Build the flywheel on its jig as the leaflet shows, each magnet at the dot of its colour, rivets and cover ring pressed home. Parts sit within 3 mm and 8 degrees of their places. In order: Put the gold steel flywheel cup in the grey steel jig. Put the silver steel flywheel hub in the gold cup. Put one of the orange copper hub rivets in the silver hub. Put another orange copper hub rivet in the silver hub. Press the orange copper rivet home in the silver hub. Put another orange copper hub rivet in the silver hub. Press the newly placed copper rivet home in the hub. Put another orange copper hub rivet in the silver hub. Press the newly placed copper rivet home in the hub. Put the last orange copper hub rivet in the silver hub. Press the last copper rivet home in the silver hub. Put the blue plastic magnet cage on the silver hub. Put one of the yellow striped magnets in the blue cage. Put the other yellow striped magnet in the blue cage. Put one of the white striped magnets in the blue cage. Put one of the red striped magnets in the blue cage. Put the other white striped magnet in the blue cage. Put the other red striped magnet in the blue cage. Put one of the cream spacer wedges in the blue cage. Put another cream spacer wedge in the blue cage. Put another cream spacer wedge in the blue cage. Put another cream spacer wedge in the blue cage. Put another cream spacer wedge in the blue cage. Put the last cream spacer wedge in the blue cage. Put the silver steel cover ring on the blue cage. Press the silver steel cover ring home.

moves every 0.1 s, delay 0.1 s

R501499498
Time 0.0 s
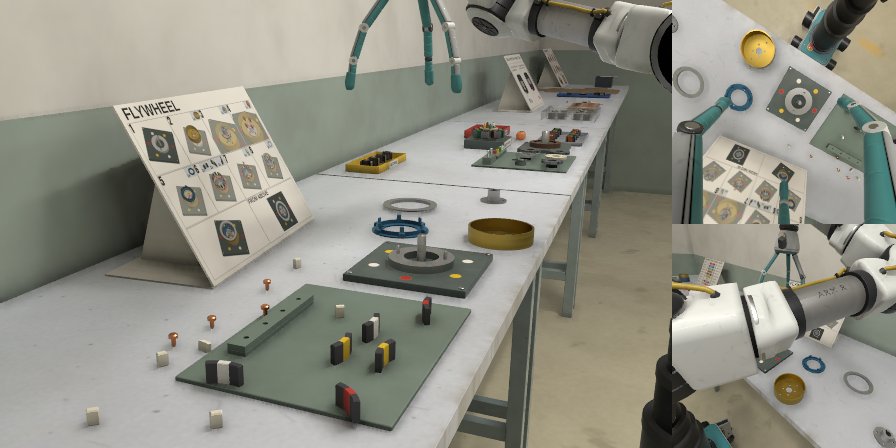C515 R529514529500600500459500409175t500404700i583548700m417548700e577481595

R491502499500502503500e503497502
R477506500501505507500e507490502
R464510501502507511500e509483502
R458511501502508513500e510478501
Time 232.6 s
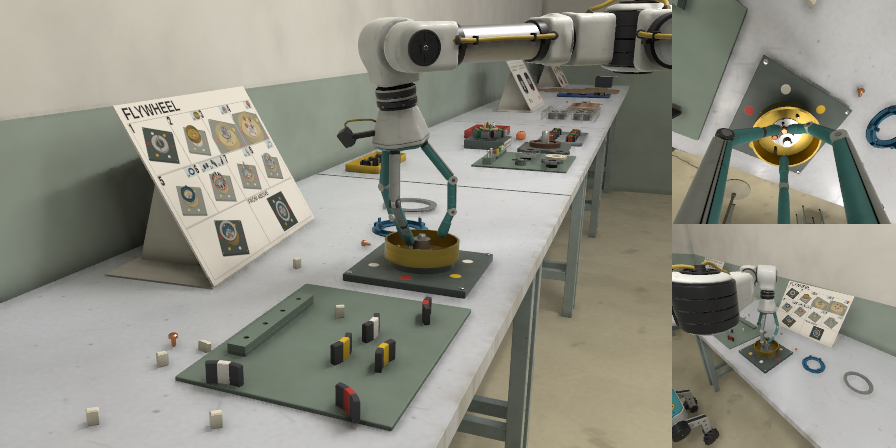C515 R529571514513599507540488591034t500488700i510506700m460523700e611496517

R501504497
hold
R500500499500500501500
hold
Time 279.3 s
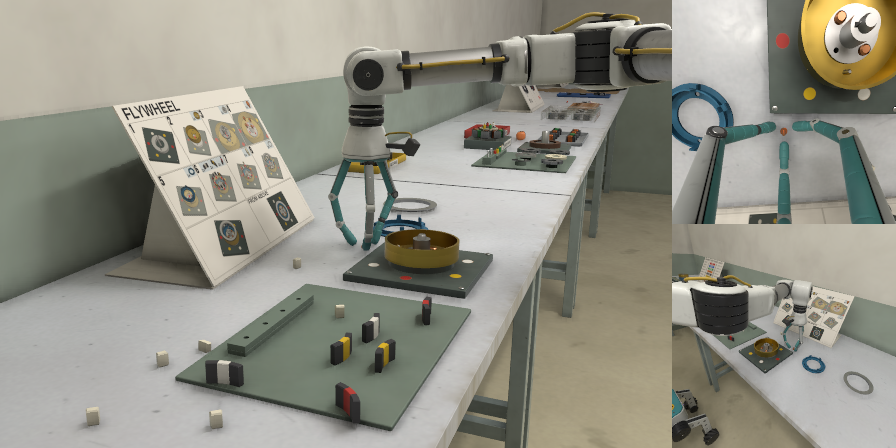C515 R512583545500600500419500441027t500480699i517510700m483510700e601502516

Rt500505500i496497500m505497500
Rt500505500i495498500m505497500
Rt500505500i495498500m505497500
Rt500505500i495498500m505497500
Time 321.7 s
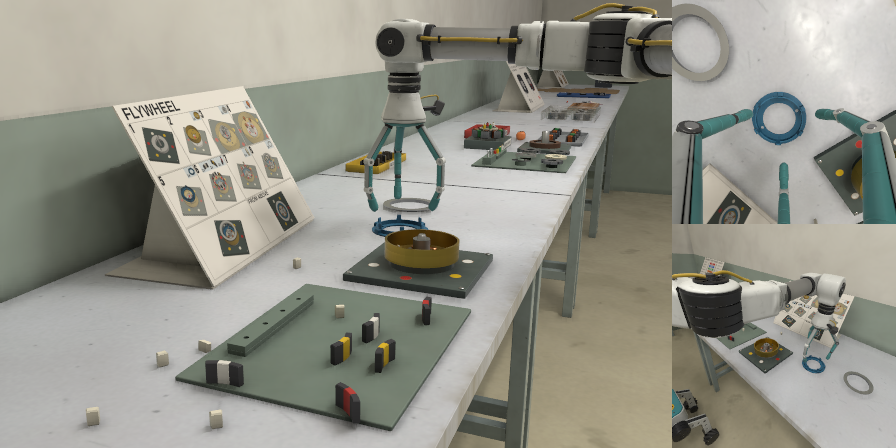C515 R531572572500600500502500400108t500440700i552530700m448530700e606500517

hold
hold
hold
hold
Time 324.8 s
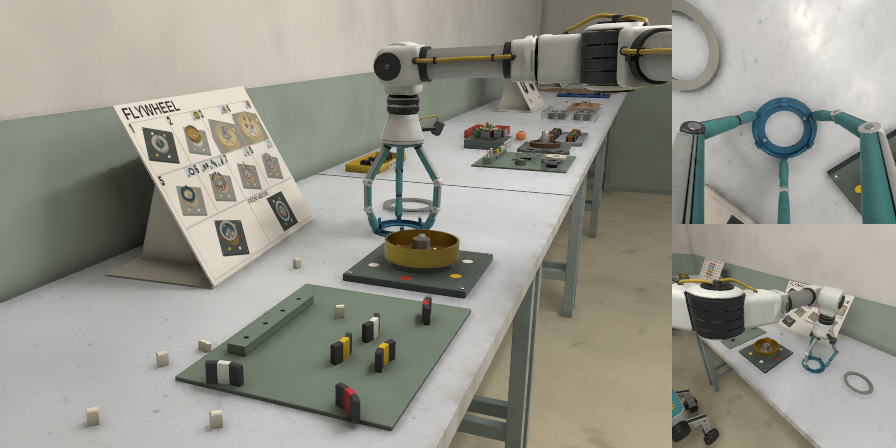C515 R531581574500600500497500400093t500448700i546527700m454526700e604503517

Rt500504499i495497499m505497499
Rt500508499i489494499m511493499
hold
hold
Ri490494499
Rm510495499
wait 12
R501497499
R501495499
R501493498
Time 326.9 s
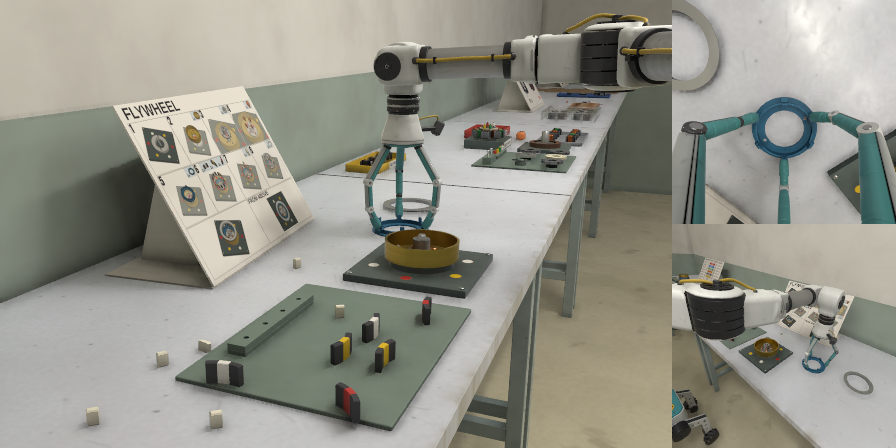C515 R531581574500600500497500400089t500450699i544525699m456526700e604503517

R501491498
R501488498
R501485498
R501483498
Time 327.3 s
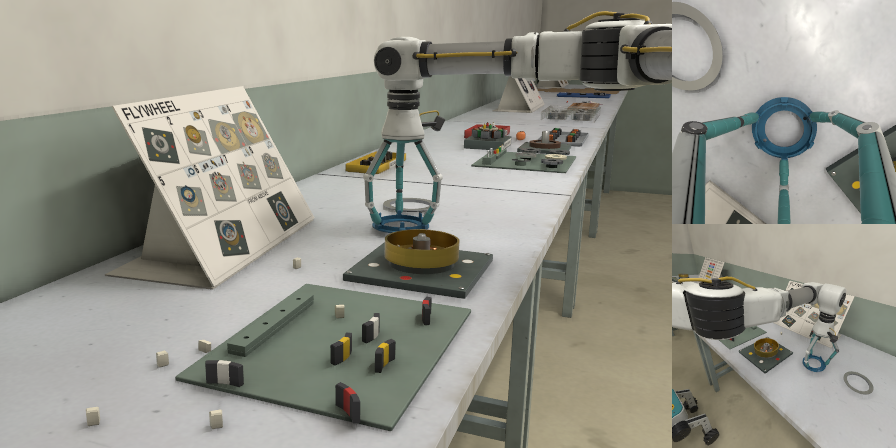C515 R531578574500600500497500400089t500450699i544525699m456526700e604502517

R501483498
R501487498
hold
hold
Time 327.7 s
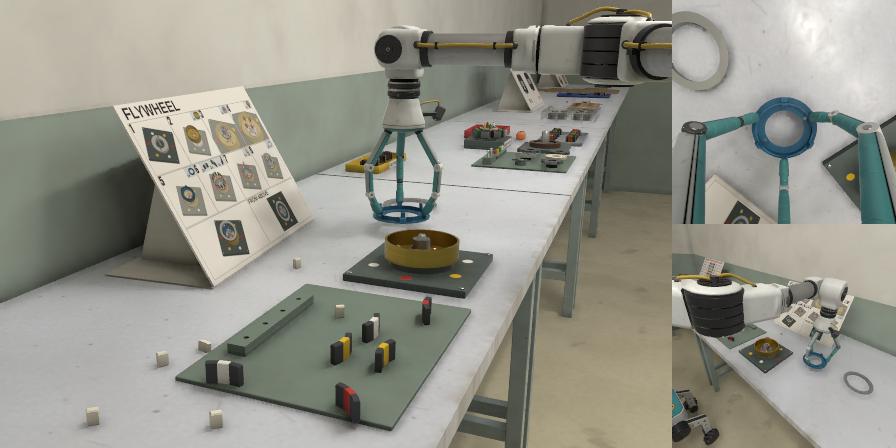C515 R531574574500600500497500400089t500450699i544525699m456526700e605501517

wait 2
R500498498
Re495509500
Re495516499
Re494522499
Re493522498
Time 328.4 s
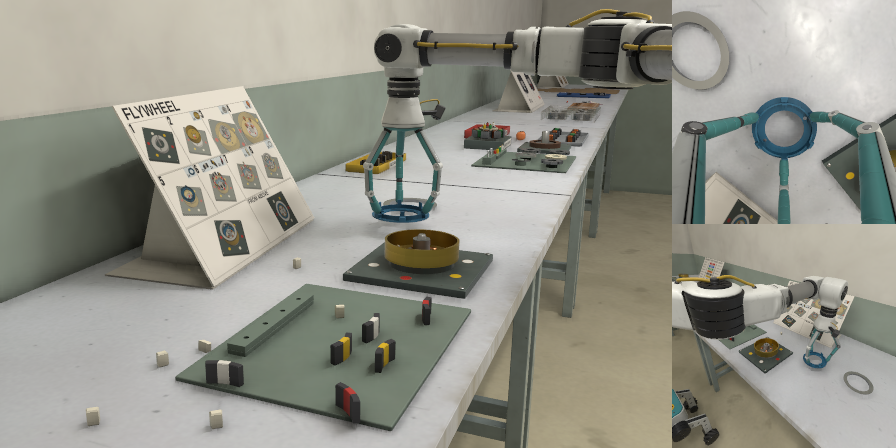C515 R531574574500600501497501400089t500450699i544525699m456526700e605502517

Re492522497
Re491523497
Re490523496
Re488524495
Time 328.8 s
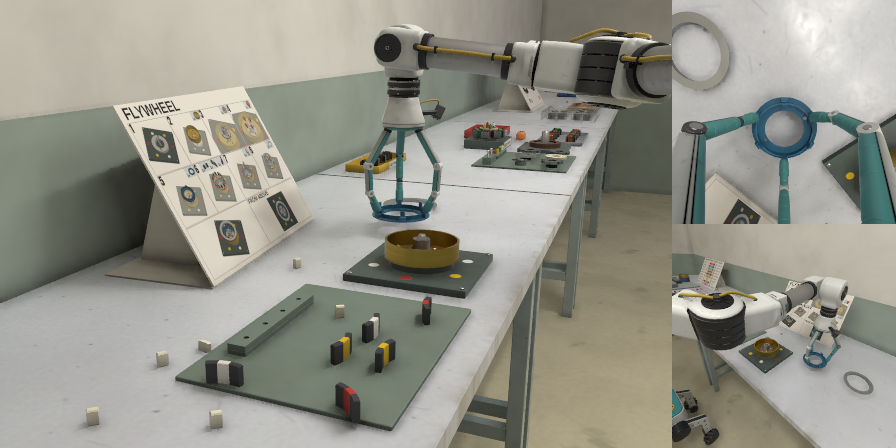C515 R531574574500600500497500400089t500450699i544525699m456526700e604509516

Re487523494
R501498498e485523494
Re484523493
Re482523492
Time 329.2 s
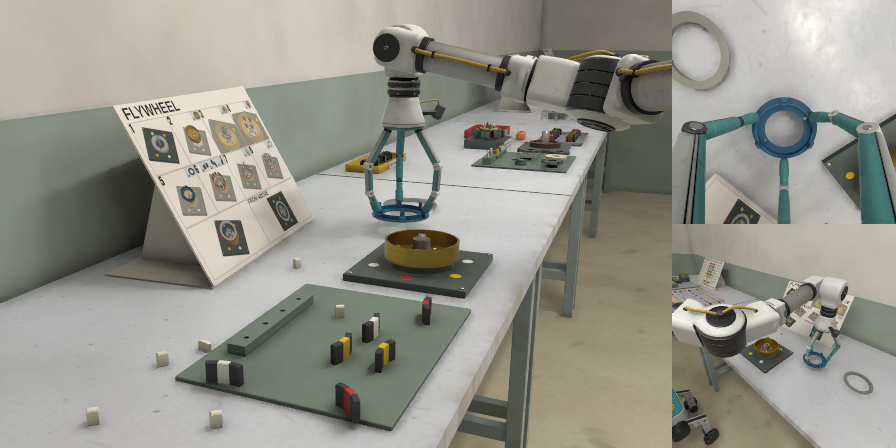C515 R531574574500600500497500400089t500450699i544525699m456526700e601517515

Re480523491
Re478522490
Re477520489
R501499498501500502500e484519490
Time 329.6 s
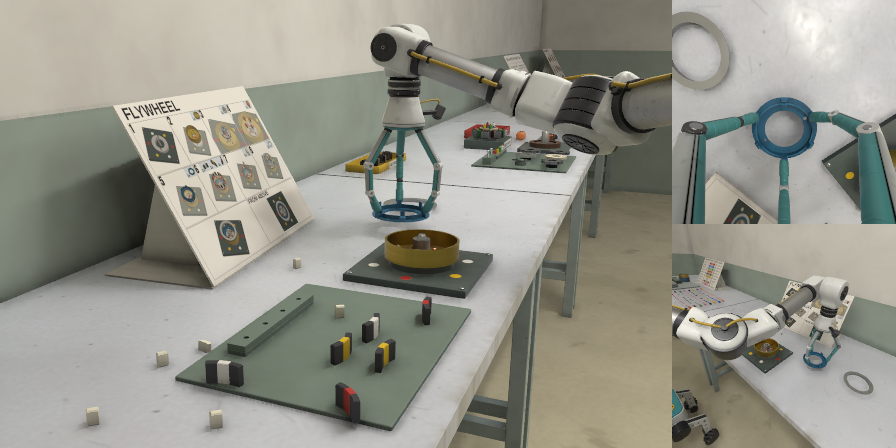C515 R531574574500600500497500400089t500450699i544525699m456526700e596525513

R503499497501500509500e511518496
R505498496502500516500e539515502
R507497495502500521500e559512505
R507495494502500523500
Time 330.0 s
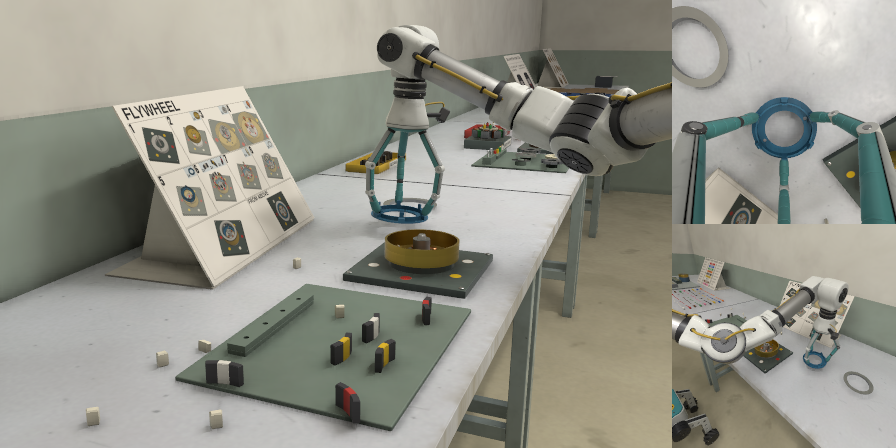C515 R530574574495600501497501400089t500450699i544525699m456526700e599532511

R506496493502500523500
R505496493502500523500
R505496494502499523500
R505497494501499524500
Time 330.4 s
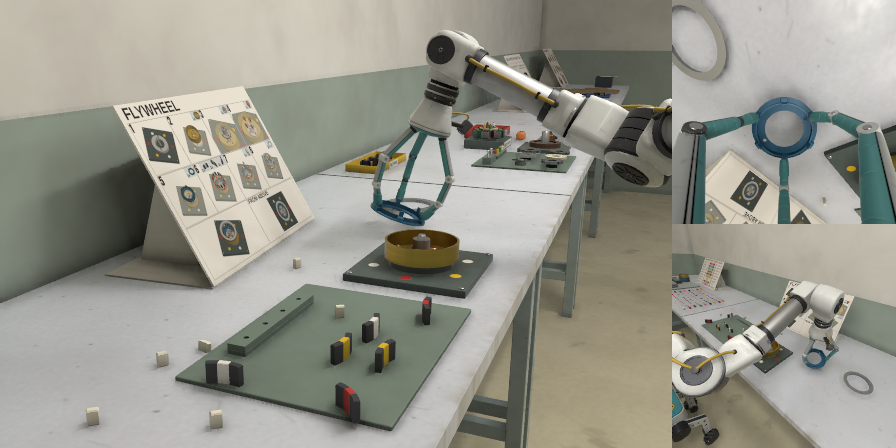C515 R531573573466594504496503400089t500450699i544525699m456526700e619536511

R504498494501499524500
R504498494501500524500
R505498495502500523500
R505499495502500523500
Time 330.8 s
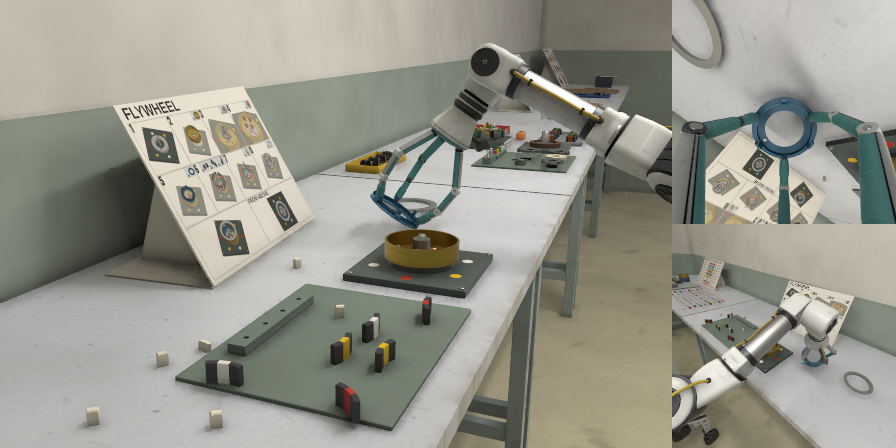C515 R530572571445583505497503400089t500450699i544525699m456526700e633545505

R505500495502500523500
R504500495502500523500
R504500495502500523500
R504500495502500523500i489495499m509494499
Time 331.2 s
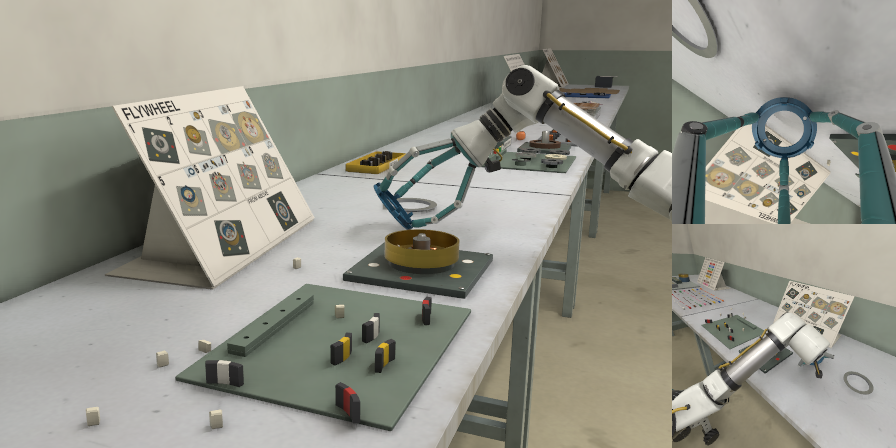C515 R530571570422562506495504400089t500450699i544525699m456526700e638558495

R504500494502500523500
R503500494502500523500
R503501495502500523500
R502501495502500524500
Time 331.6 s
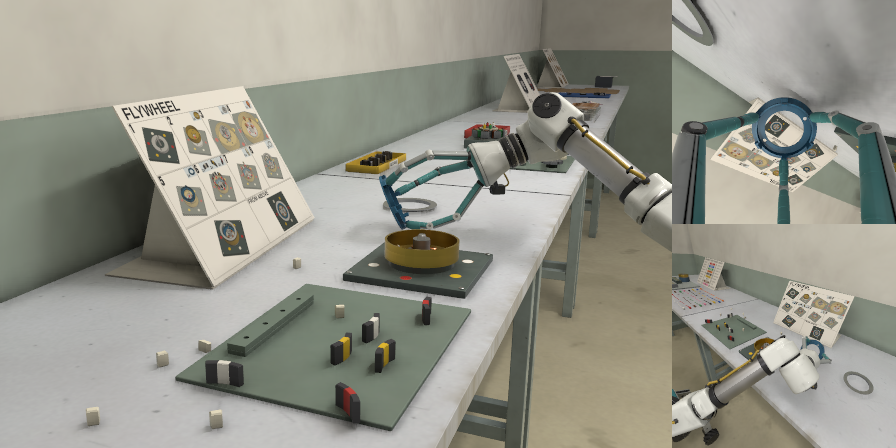C515 R530570569408539508494505400089t500450699i544526699m456525700e638570485

R502501495502500524500
R501501495502500524500
R501500495502500523500
R500500495502500523500
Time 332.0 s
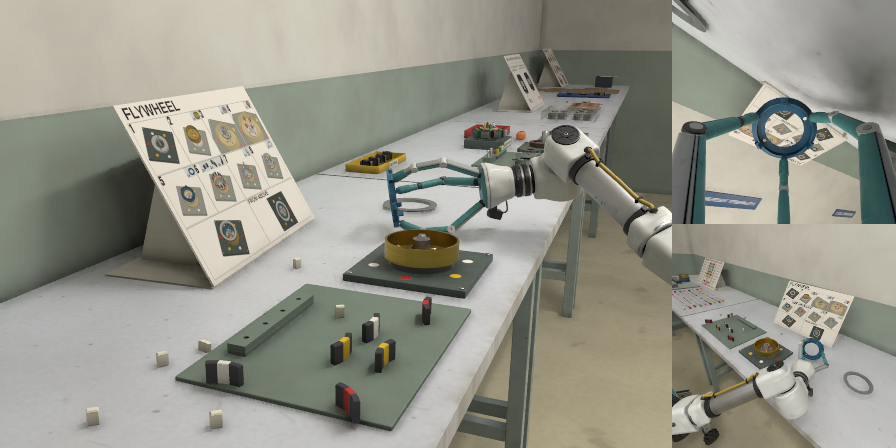C515 R530569568401513508493505400089t500450699i544526699m456525700e632579476

R500501495502500523500
R499504495502500525500
R496511495500499524500e459510490
R497511498499498526500e437509490
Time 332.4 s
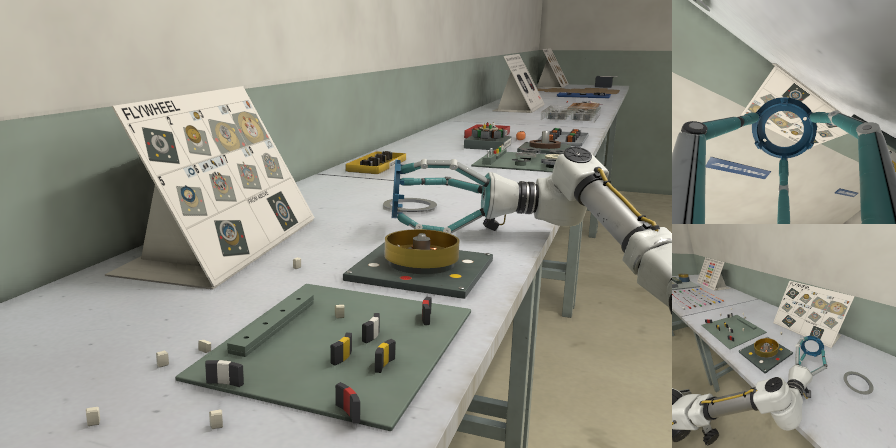C515 R532564567401494509490509401089t500450699i544526699m456525700e627582472

R497513499497497527500e397504490
R492518496495496527500e385496492
R490521490495493526500
R499506507499500500500e513500501
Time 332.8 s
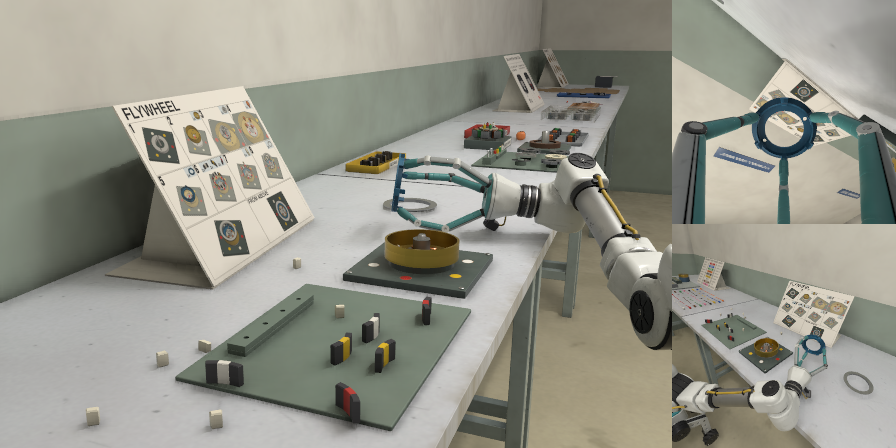C515 R533562568402488513485512402089t500450699i544526699m456525700e608585468

hold
hold
hold
hold
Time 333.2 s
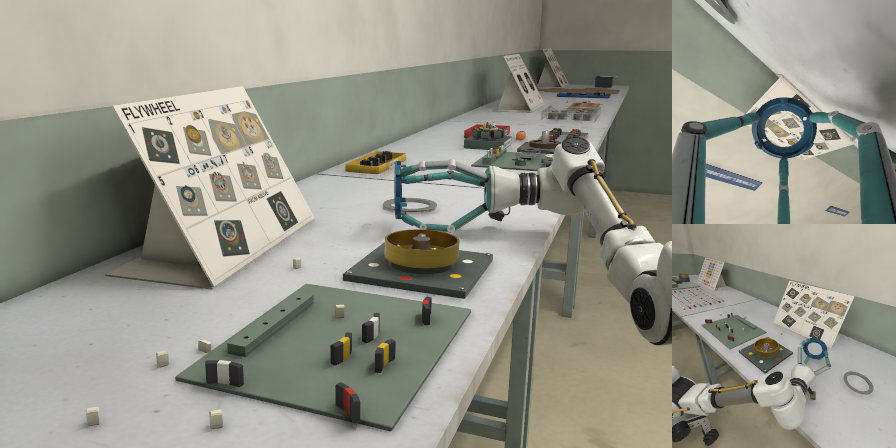C515 R533566571401501513488516402089t500450699i544526699m456525699e615584471

R500488495497500505500
R503483497497500495500
R505475499497500487500
R504471498498499482500
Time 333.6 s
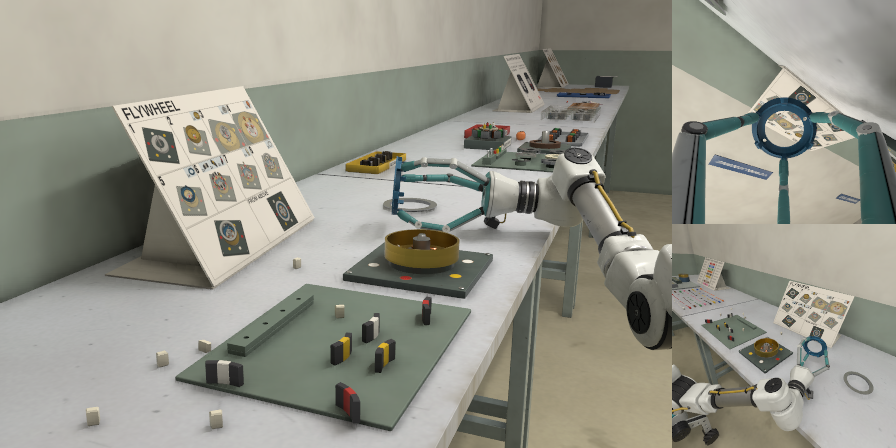C515 R532564570401495513487511402089t500450699i544526699m456525699e613584469

R503475496498498479500
R500481495499498478500
R499486495499498477500
R498488495499498476500
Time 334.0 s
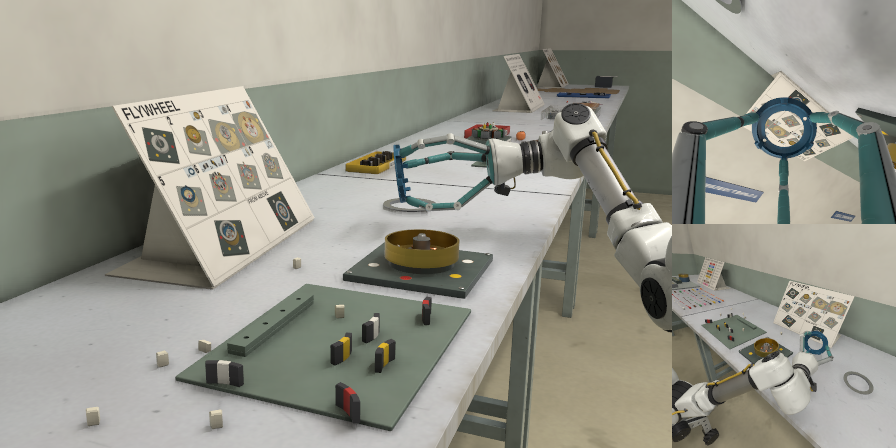C515 R534557569402518511491512401089t500450699i544526699m456525699e621579477

R498489495498499476500e513470533
R497488494499499476500
R497489494499499476500
R497489494499499476500
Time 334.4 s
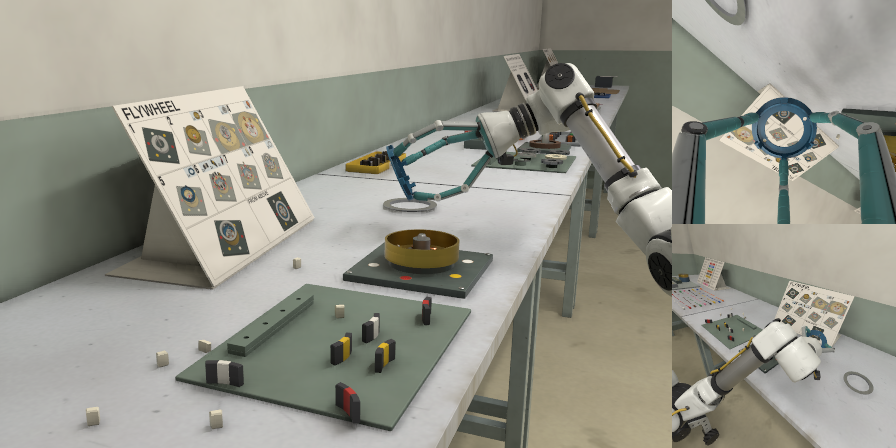C515 R533555568411544509496512401089t500450699i544526699m456525699e626571487

R497489495498499476500
R497490495498499478500
R499492496499499485500
R500495497500499492500
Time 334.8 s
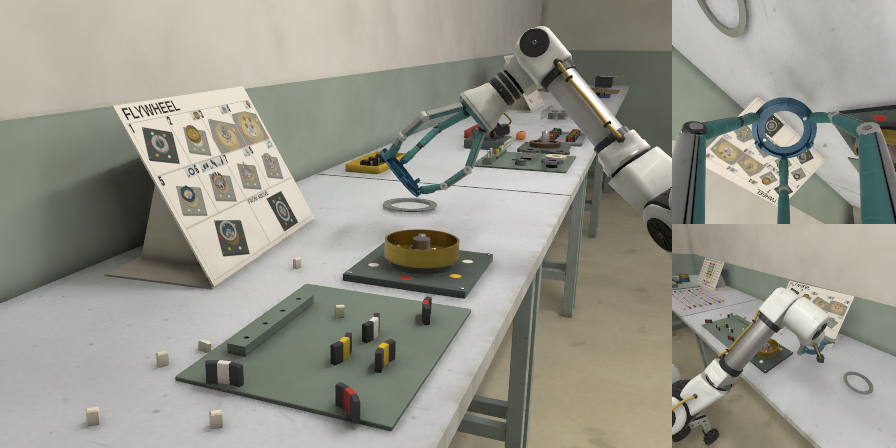C515 R533554566424565507500511401088t500450699i544526699m456525699e629558498

hold
hold
hold
R499498489499500493500
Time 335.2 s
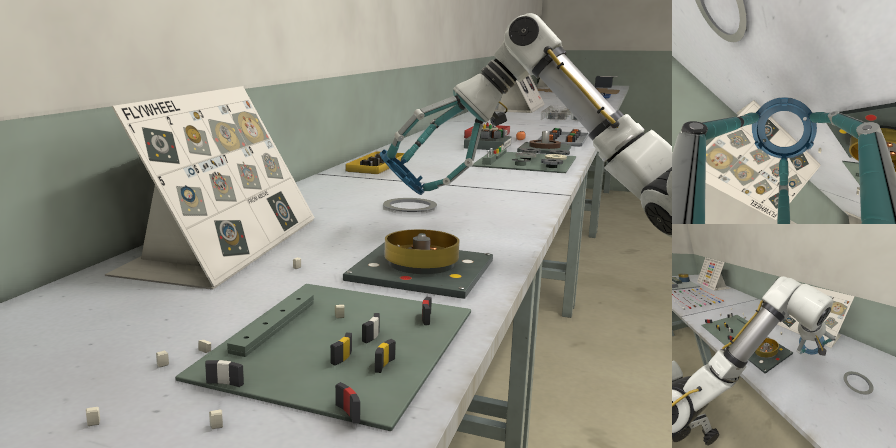C515 R533553566432573506502510401088t500450699i544526699m456525699e629554501

R498498480499499486500
R497497474499499481500e502470518
R496497472499499479500e507460521
R496498472498499479500e508452522
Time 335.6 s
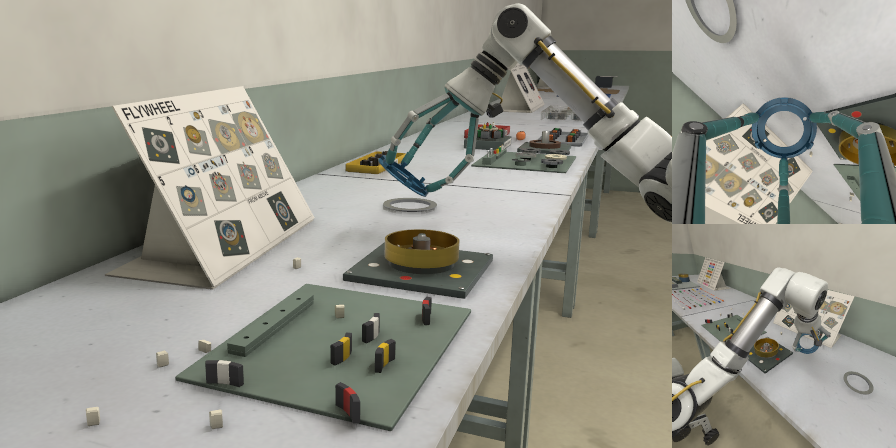C515 R533554561441581505504509400088t500450699i544526699m456525699e629549504

R497499472498499479500e505448522
R498499472498499479500e497451519
R498500472498499479500e486461516
R497500473498499479500e475472512
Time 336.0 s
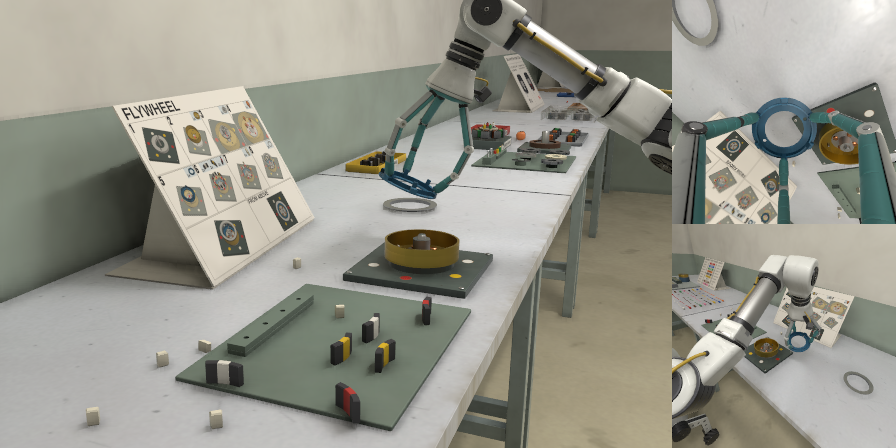C515 R533555551466594503507506400088t500450699i543526699m456525699e631532511

R496500473498499479500e466483509
R495500472498498479500e461488506
R495500471498498480500e467481506
R498502470498499486500e485477505
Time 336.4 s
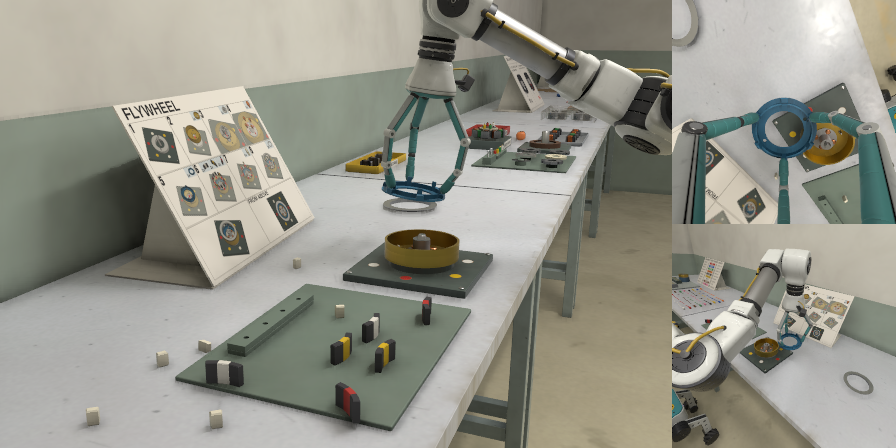C515 R534556543487599501509502400088t500450699i543526699m456525699e621524515

R501504468e503478504
R503506467500500498500e514484503
R502507466e515487502
R500507466e512488502
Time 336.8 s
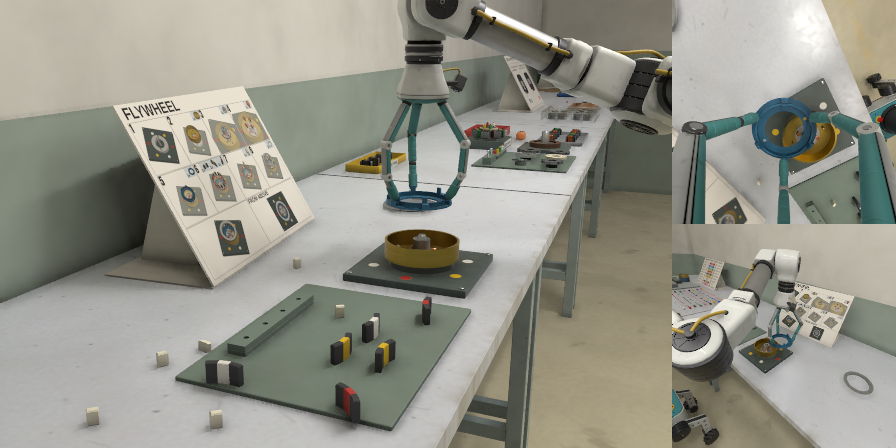C515 R534558531500600500510500400088t500450699i543526699m456525700e619517516

R500507465e511489501
R501507465
R501506467499500500500
R501504477
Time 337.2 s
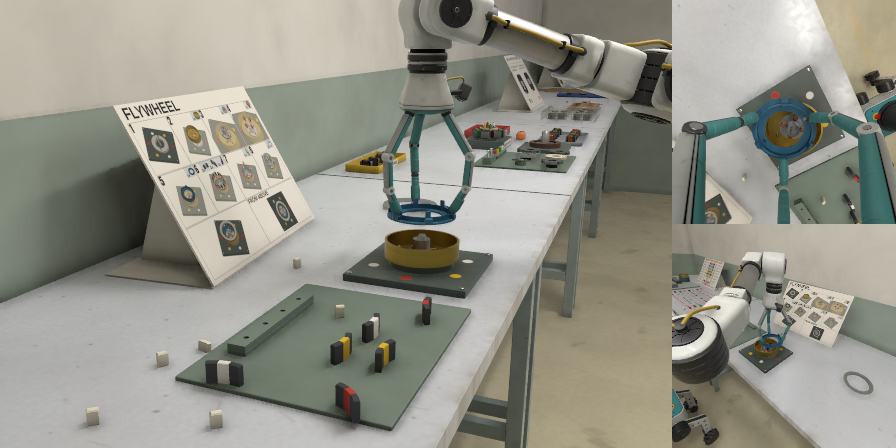C515 R534561520500600500510500401088t500450699i543526699m456525699e623514516

R501502487
hold
hold
hold
hold
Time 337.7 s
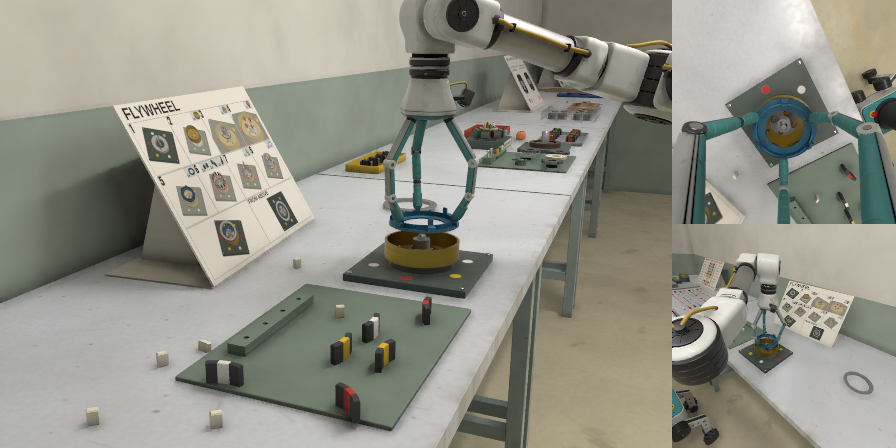C515 R534562516500600499510499401088t500450699i543526699m456525699e623514516

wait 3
R500502499
R500505498
R499508498
R499509498501500500500
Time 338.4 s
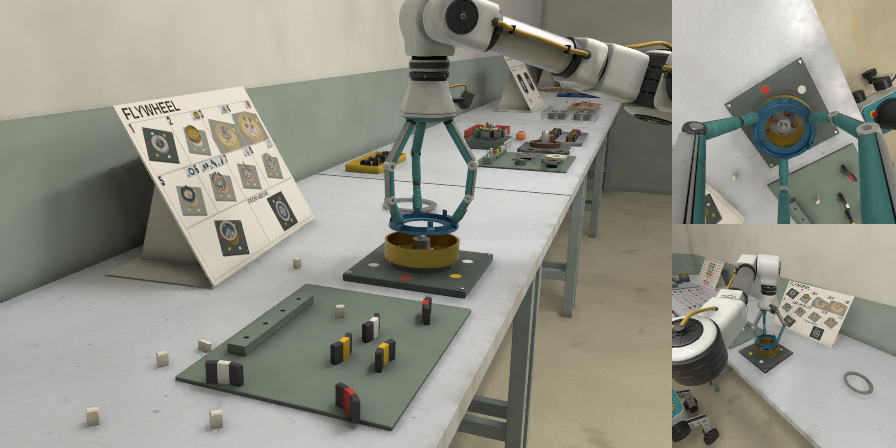C515 R534563516500600499510499401088t500450699i543526699m456525699e623514516

R499510498
R500509499
R500506499
hold
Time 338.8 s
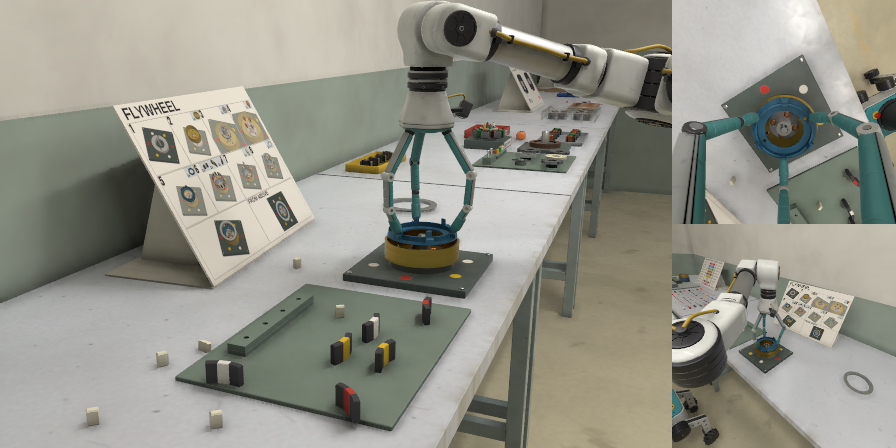C515 R534567516500600500510500401088t500450699i543526699m456525699e623515516

hold
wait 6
R501499498500499500500
hold
hold
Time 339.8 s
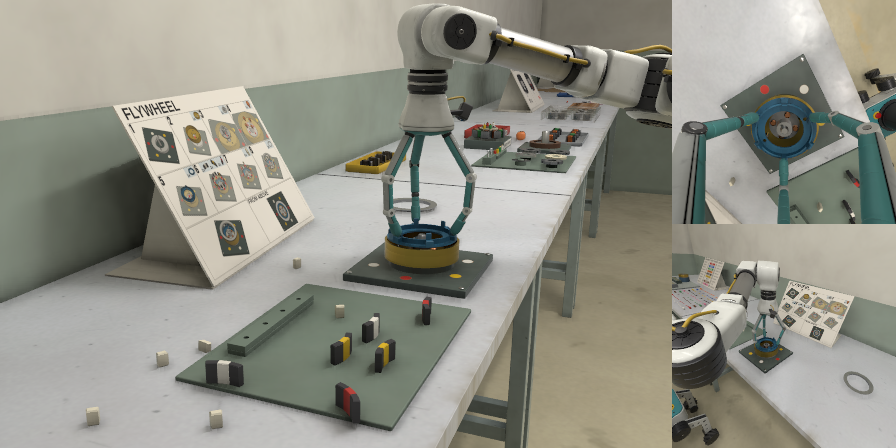C515 R534567516500600500510500401088t500450699i543526699m456525700e624515516

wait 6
R500499498
R500500498
R501501498
R501501499
R501501499
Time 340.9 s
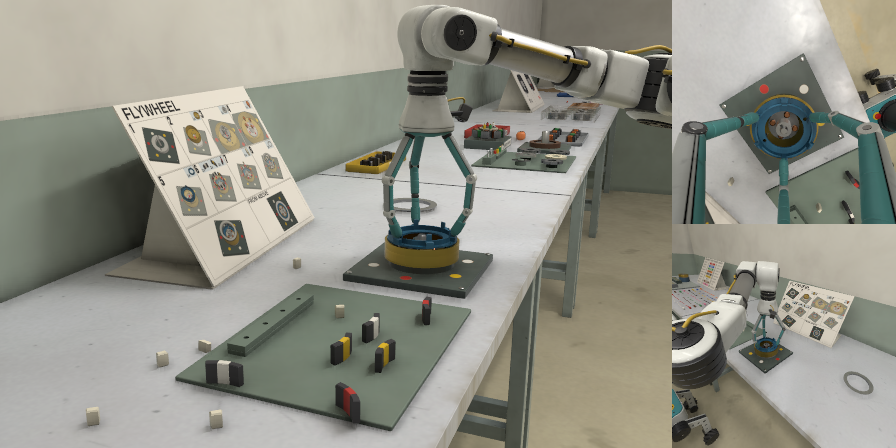C515 R534568516500600500511500401088t500450699i543526699m456525699e624516516

Ri491494499m510494499
R500500499
hold
hold
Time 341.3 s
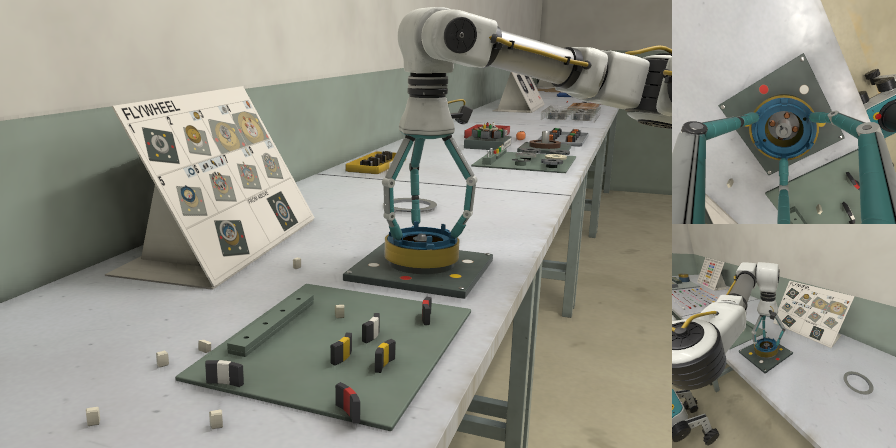C515 R534569516500600500511500401088t500450699i544525699m456525699e624516516

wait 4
R501500498
R501501498
R501502498
R500502499
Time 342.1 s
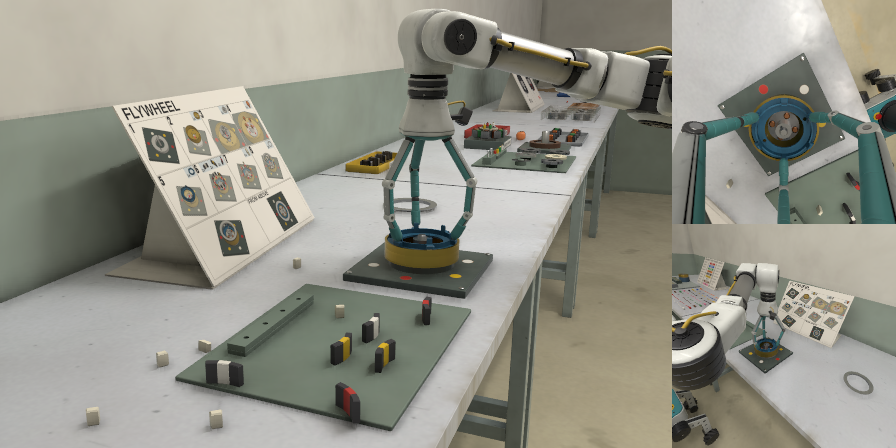C515 R534569516500600500511500401088t500450699i544525699m456525699e624516516

R500502499
hold
hold
hold
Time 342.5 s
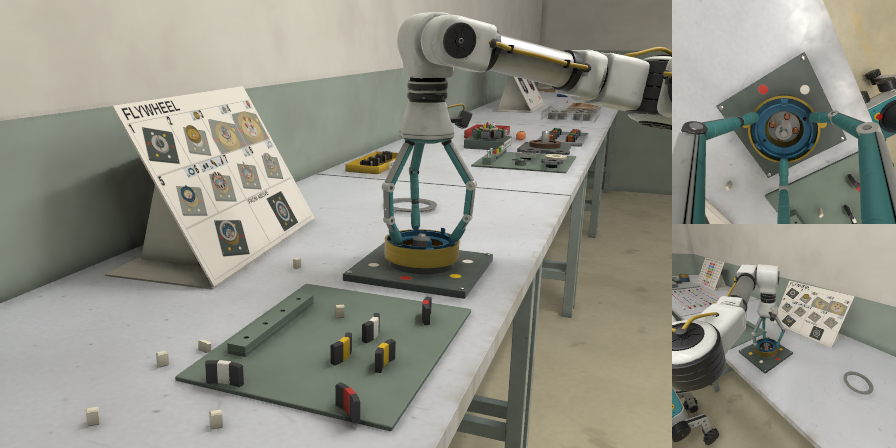C515 R534570516500600500511500401088t500450699i544525699m456525699e624516516

R501499498
hold
Ri490496499m509493499
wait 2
Rt500504500i496497500m505497500
Rt500499500i501499500m501500500
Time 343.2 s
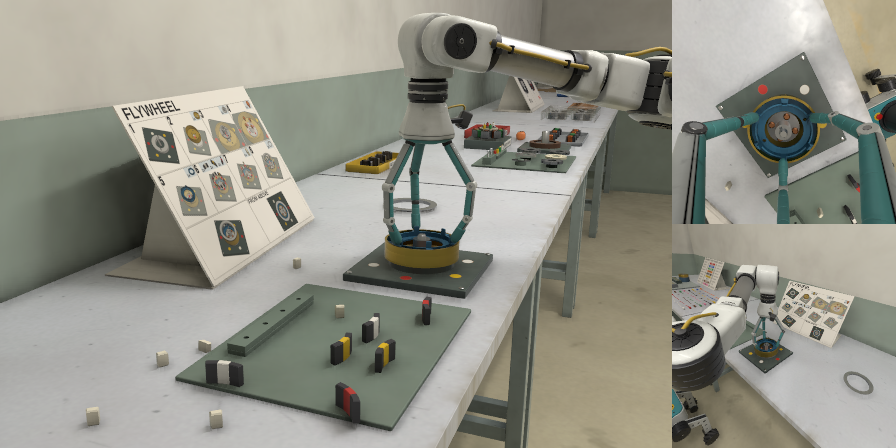C515 R534571516500600500511500401088t500450699i543526699m455524699e624516516

Ri501500500m500501500
Rt500498500i502501500m499501500
Rt500498500i502501500m498501500
Rt500497500i503501500m498501500
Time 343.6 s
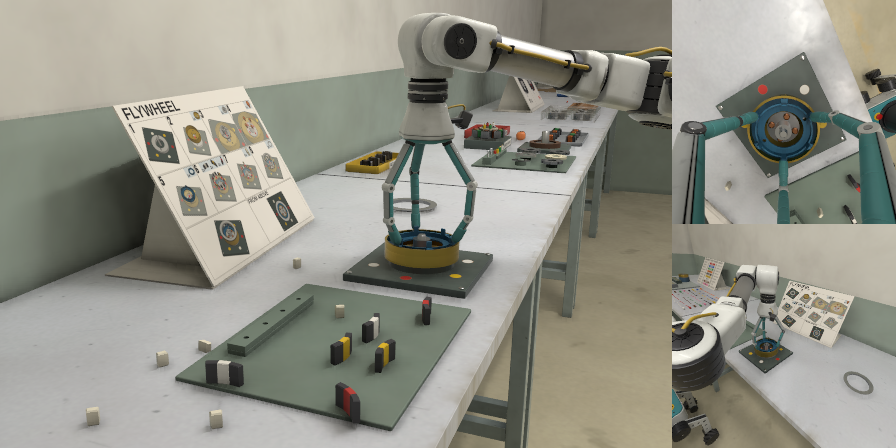C515 R534571516500600500511500401092t500448699i545526699m454526700e624516516

Rt500496500i503502500m498502500
hold
Rt500499500i501501500
hold
R500499499
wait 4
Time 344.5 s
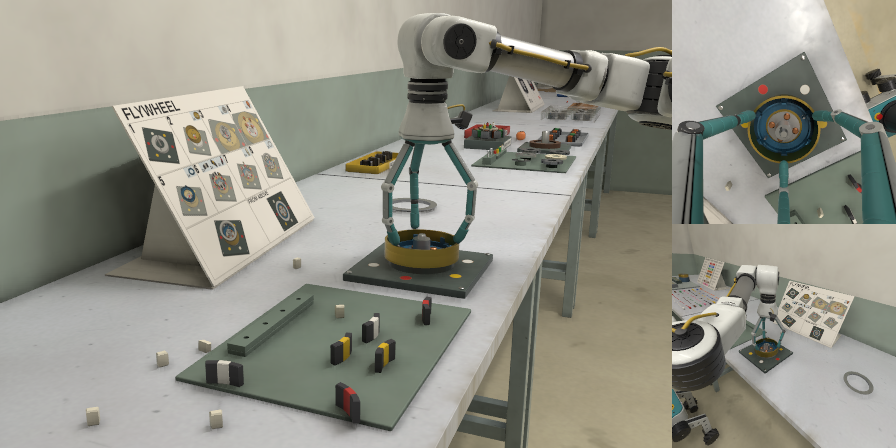C515 R534571516500600500511500401099t500444699i548528699m452527700e624516516

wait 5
R501494499
R501489499
R500485499
R500485499
hold
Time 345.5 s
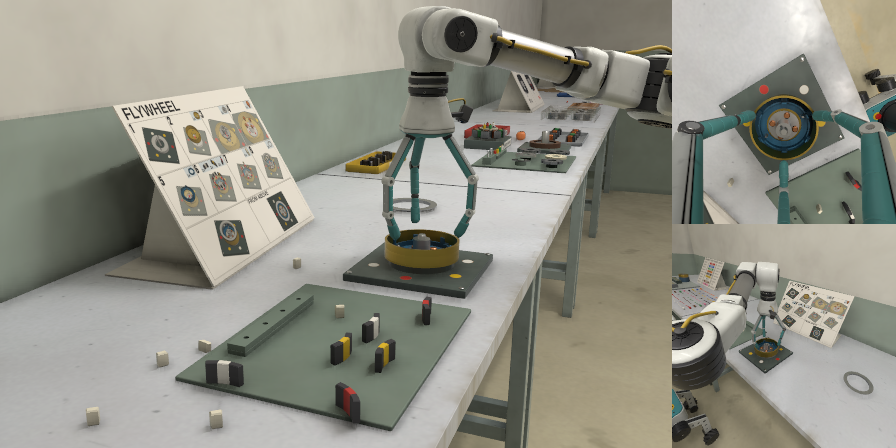C515 R534568516500600500511500401099t500444699i548528699m452527700e624516516

R501494498
hold
hold
hold
R495498484500495500500t500503500i497498500m503499500
